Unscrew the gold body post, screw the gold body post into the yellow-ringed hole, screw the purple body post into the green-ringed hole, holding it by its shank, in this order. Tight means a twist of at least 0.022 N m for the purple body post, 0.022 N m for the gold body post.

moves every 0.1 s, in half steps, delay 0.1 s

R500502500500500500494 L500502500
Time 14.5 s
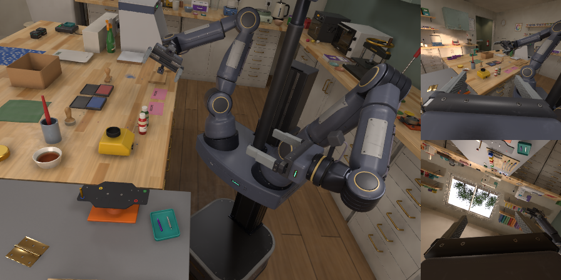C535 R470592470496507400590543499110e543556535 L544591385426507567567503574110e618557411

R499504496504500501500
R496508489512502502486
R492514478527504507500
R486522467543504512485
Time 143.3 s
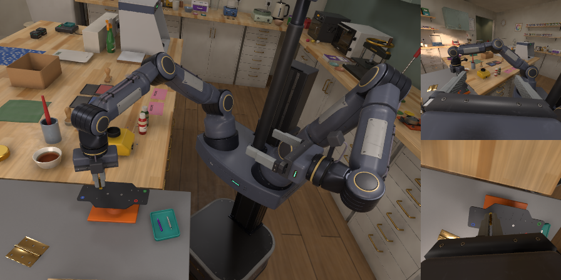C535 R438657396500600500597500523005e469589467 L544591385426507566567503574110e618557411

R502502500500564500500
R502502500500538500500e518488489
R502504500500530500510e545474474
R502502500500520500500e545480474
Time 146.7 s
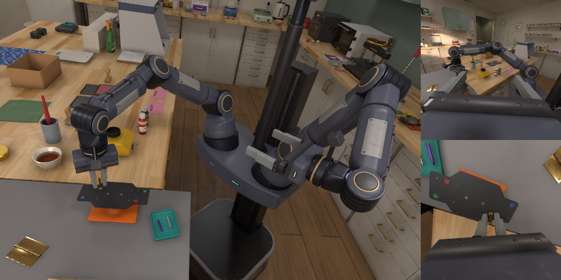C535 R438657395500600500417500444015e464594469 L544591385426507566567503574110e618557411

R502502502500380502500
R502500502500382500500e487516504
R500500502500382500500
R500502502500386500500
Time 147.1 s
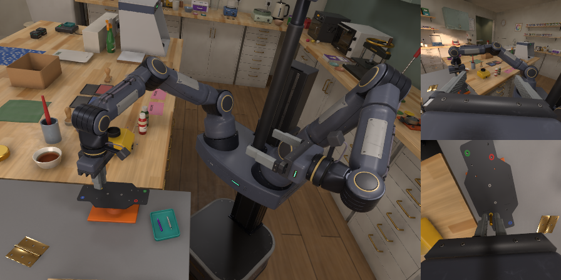C535 R438657395500600500491500400015e462596470 L544591385426507566567503574110e618557411

R502502500500406500500
R502502500500430500485
R502500502500462500500
hold
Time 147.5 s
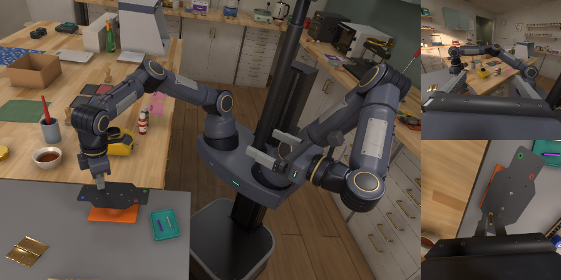C535 R438657395500600500553500415015e460598470 L544591385426507566567503574110e618557411

hold
hold
hold
R500500502500504500500
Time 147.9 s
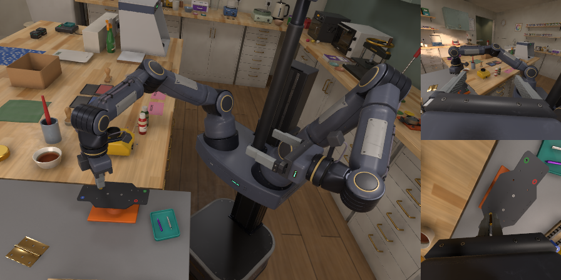C535 R438657395500600500562500421005e460598470 L544591385426507566567503574110e618557411

R500500502500526500500
R500500502500552502500
R500502502500580502500e502496500
R500502502500604500500
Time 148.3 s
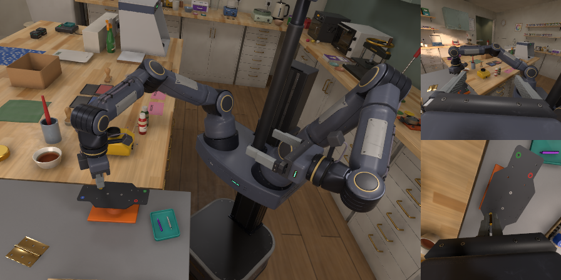C535 R438657395500600500550500414005e461597470 L544591385426507566567503574110e618557411

R500502502500614500500
R500500502500620502500
R500500502500620502500
R500500502500616500500
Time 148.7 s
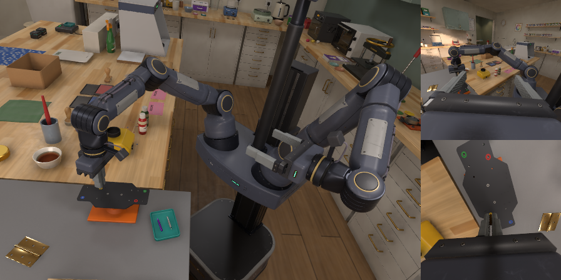C535 R438657395500600500464500407005e462595470 L544591385426507566567503574110e618557411

R500500502500620500500e507492495
R502502502500616500500
R502502502500618500500
R502500502500618500500
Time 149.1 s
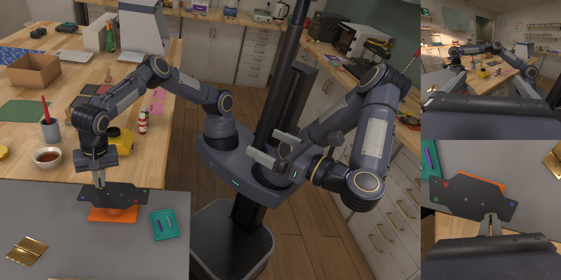C535 R438657395500600500405500469005e464593469 L544591385426507566567503574110e618557411

R502500502500620500500
R502500502500618500500
R502500502500620498500e510494492
R502500502500616498500
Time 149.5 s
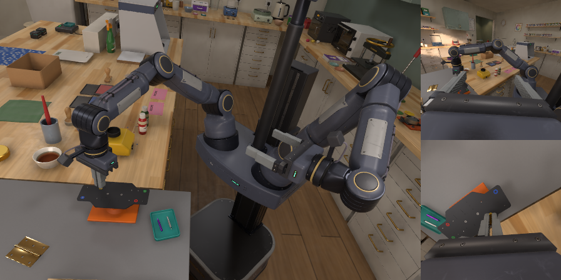C535 R438657395500600500416500555005e468589468 L544591385426507566567503574110e618557411

R502500502500618500500
R502500502500620500500
R502500502500618500500
R502500502500618500500e510494492
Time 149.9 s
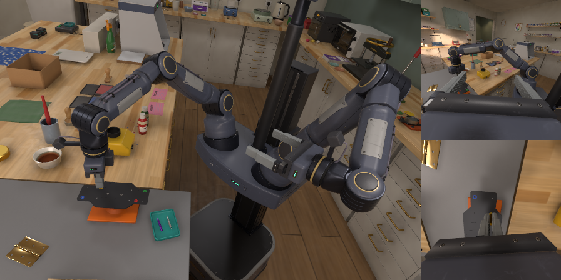C535 R438657395500600500489500599005e470588466 L544591385426507566567503574110e618557411

R502500500500616500500
R502500500500618500500
R502500500500616500500
R502500502498616500500
